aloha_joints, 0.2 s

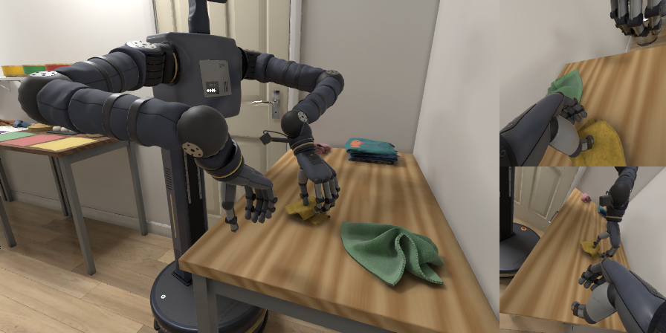R joints 67 60 -76 84 116 -74 -79, 506 -298 898, -1 0 -100, -8 100 0, 34, tips 15 22 124, 21 71 125, 4 72 125, -13 72 122, -28 74 109. L joints 78 13 -104 94 38 -61 78, 531 -65 846, 2 -1 -100, -93 36 -2, 34, tips 15 -22 124, 21 -72 125, 4 -71 125, -13 -72 122, -27 -74 109. Torso joints 699. Base. Camera 839 -647 1172, -63 71 -32, 75 66 -2
[1.357, 0.234, -1.814, 1.649, 0.657, -1.072, 1.364, 0.36, 0.015, -0.022, 0.124, 0.021, -0.072, 0.125, 0.004, -0.071, 0.125, -0.013, -0.072, 0.122, -0.027, -0.074, 0.109, 1.171, 1.048, -1.320, 1.460, 2.022, -1.290, -1.381, 0.36, 0.015, 0.022, 0.124, 0.021, 0.071, 0.125, 0.004, 0.072, 0.125, -0.013, 0.072, 0.122, -0.028, 0.074, 0.109, 0.699, 0.000, 0.000, 0.000]

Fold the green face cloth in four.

[1.359, 0.261, -1.812, 1.709, 0.586, -1.080, 1.397, 0.42, 0.015, -0.018, 0.124, 0.021, -0.075, 0.125, 0.004, -0.075, 0.125, -0.013, -0.075, 0.122, -0.027, -0.077, 0.109, 1.171, 1.048, -1.320, 1.461, 2.022, -1.290, -1.381, 0.36, 0.015, 0.022, 0.124, 0.021, 0.071, 0.125, 0.004, 0.072, 0.125, -0.013, 0.072, 0.122, -0.028, 0.074, 0.109, 0.699, 0.000, 0.000, 0.000]
